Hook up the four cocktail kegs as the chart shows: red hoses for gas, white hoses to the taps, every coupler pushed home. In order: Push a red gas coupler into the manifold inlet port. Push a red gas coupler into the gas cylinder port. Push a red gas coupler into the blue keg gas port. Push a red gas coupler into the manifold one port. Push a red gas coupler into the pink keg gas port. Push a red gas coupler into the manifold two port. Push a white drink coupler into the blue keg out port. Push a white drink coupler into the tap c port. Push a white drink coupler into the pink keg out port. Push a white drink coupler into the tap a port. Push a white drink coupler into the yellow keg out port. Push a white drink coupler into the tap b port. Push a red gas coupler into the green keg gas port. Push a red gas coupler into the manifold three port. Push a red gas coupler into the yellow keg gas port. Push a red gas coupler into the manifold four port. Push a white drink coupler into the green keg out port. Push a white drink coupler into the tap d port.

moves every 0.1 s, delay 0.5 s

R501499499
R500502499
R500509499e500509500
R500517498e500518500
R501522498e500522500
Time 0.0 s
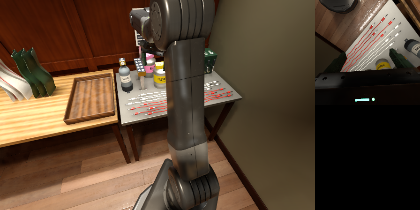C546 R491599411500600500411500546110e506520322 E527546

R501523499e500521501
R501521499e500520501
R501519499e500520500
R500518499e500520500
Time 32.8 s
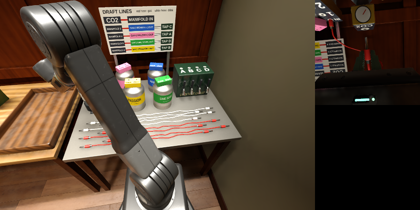C545 R381591419487535593401500486015e450524318 E498545

R501505500
R501511501
R501511501
R501507500501500500500
R501507499502500500500
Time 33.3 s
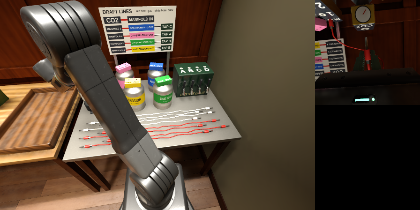C545 R381591419487535593401500486015e450524318 E498545

R501507498503500500500
R501505498
hold
R501499500
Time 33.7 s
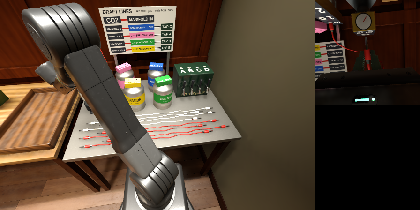C545 R381595420487534593401500486015e449526320 E498545

hold
hold
hold
hold
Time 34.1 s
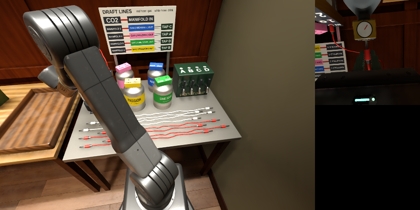C545 R381598419487532594401501486015e448526321 E498545

R501506500
R501513500
R501517500
R501517500
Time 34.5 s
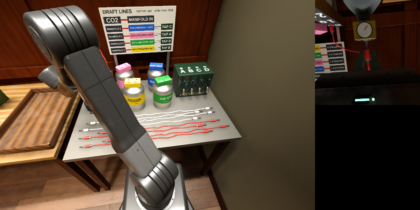C545 R381598420487532594401500486015e448526321 E498545

R501519500
R501516501
R501513500
hold
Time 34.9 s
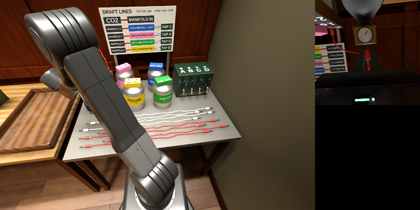C545 R381601420487530594401500486015e446528323 E498545

hold
hold
hold
hold
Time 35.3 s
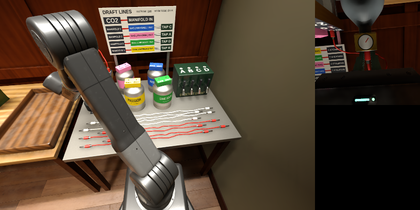C545 R381604420487529595401500486015e445529324 E498545

hold
hold
hold
hold
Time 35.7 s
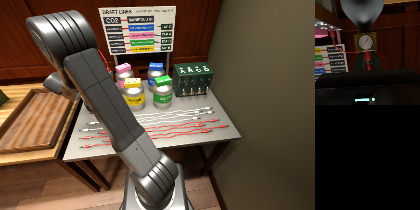C545 R381604420487529595401500486015e445529324 E498545

R501508500
R501503500
R501501500
R501499500
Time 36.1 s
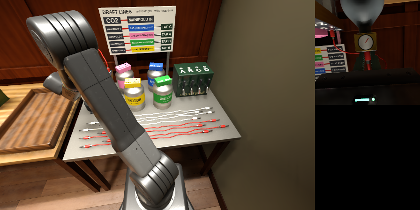C545 R381604420487529595401500486015e445529324 E498545

hold
hold
hold
R501498500500500500511
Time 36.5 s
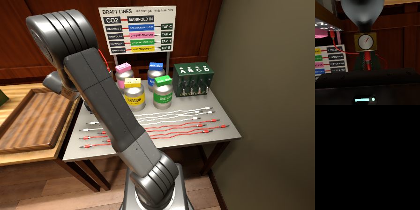C545 R381603420487531594401500486015e446528323 E498545

hold
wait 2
R501500499
hold
hold
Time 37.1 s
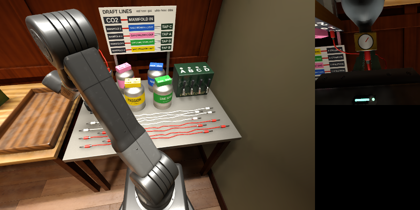C545 R381604420487532594401500486015e446528323 E498545

hold
R502496490
R505493480
R512491468
R519491461499500499500
R527495464495497494500
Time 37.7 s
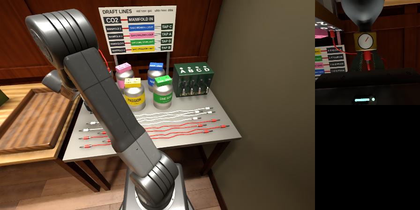C545 R381603420487531594401500486026e446528323 E498545

R533501472492495489500
R539505479490494487500
R542508482489493486495
R546510484490493486500
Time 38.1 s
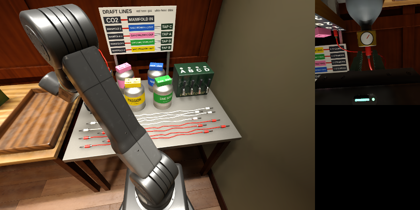C545 R383601411487531594401500486026e449525317 E498545

R548512486490494487500
R550513488490494487500
R551514489490494486500
R552515490490494487500
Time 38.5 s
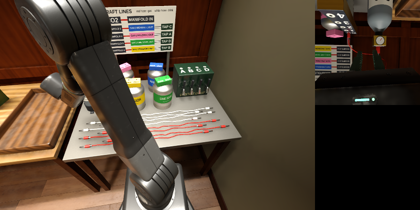C545 R399602398486545588404514477026e465515305 E498545

R551515491490495487500
R551515492490495487500
R551516492490494487500
R552516492490494487500
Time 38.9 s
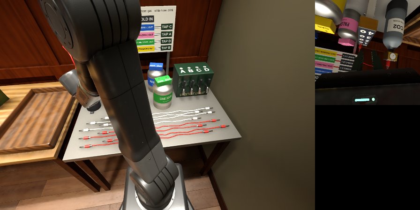C545 R420607392488561579411529464021e478511298 E498545

R552516491491494486500
R552515492491495486500
R552516492490495486500
R552516493490494486500
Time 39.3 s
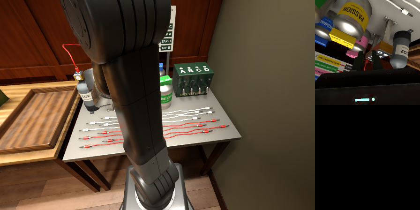C545 R443614388494573568422539451021e485510293 E498545

R552516493490494487500
R552516493490495487500
R552515493491495486500
R553515493491494486500
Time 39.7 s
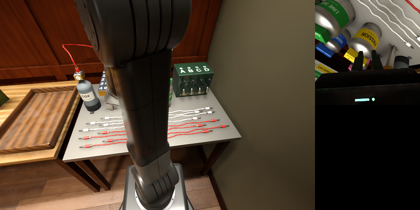C545 R466621384503583556436545438021e488509291 E498545

R553516493490494486500
R552516493490494486500
R552516493491494486500
R553516493491494486500
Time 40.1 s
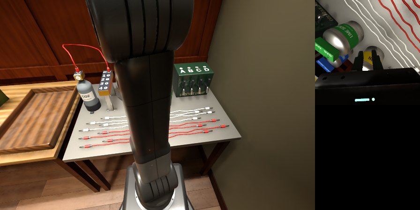C545 R488628381515588544451546426021e489510294 E498545

R552516493490494486500
R552516494490494486500
R552516494491494486500
R552516494491494486500
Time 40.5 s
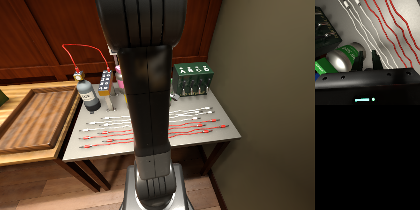C545 R511635378528590534468542415021e491511304 E498545

R551516494490494486500
R551516495490494485500
R550517495491493485500
R548517495491493486500
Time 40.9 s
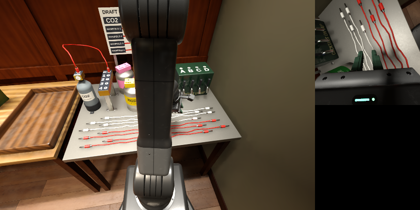C545 R534642375543587524484534407021e498515317 E498545

R546517496491494486500
R542518497490494486500
R539518498491494487500
R534518499495496492500
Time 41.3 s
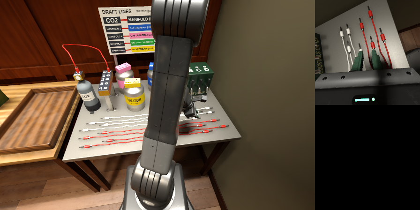C545 R557650372559579516499520402021e513522329 E498545

R529518500498498496500
R517511500
hold
hold
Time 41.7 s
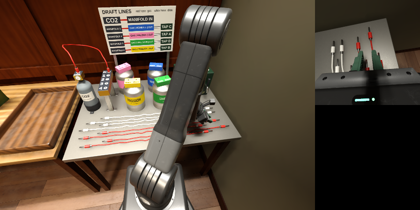C545 R576658370572568511512504401021e529533340 E498545

hold
hold
R499499500
R498499500
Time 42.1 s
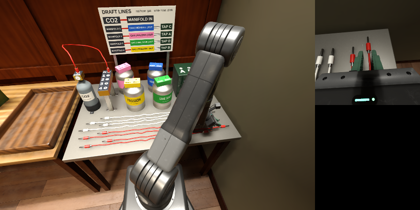C545 R587664370576564511515500401021e537539342 E498545

hold
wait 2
R510507500
R520514500
R520516500
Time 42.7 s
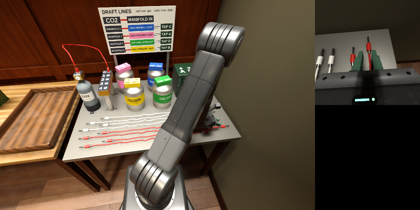C545 R586664370576564511515500401021e537539342 E498545

R514514500
R509511500
R506509500
R503505500
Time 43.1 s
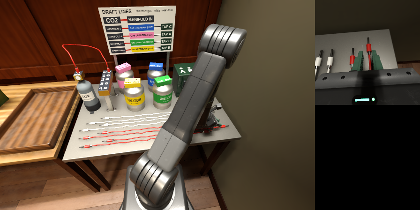C545 R591668371576564511515500401021e542542342 E498545

hold
hold
R499499499500500500479
hold
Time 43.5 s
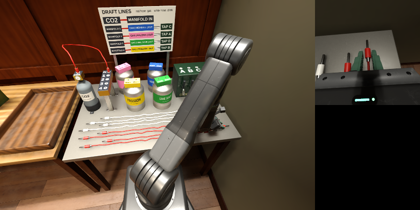C545 R596673371576564511515500401021e548547344 E498545

hold
hold
hold
hold
hold
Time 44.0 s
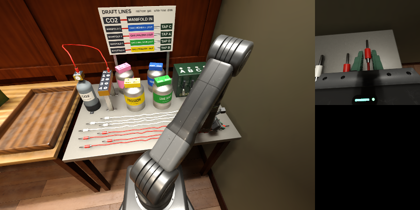C545 R596674371576564511515500401015e548547344 E498545

hold
R498485499
R496469499
R492457499
R489452498
R485450498500501501500
R483450499501502503500
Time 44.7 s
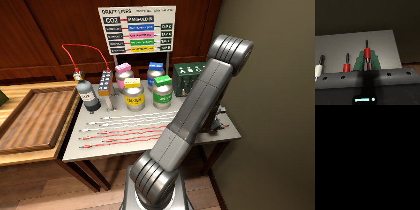C545 R596671371576564511515500401014e546545343 E498545

R481450500502502504500
R480451499502503505500
R478452499502504505500
R477453501502504505500
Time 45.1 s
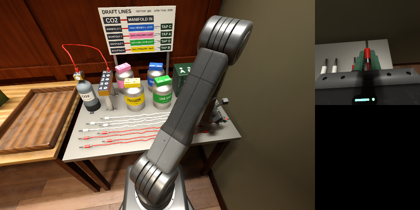C545 R592654371576565511515500401014e536534335 E498545

R475454501502503506500
R473455502502503506500
R471457503502504506500
R468459505502504507500
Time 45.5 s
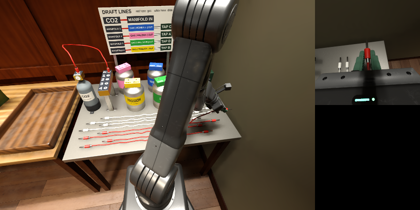C545 R583629371571570511510505401014e513517318 E498545

R465461508503505509500
R463465511503506509500
R460470514503506510500
R457475517504506511500
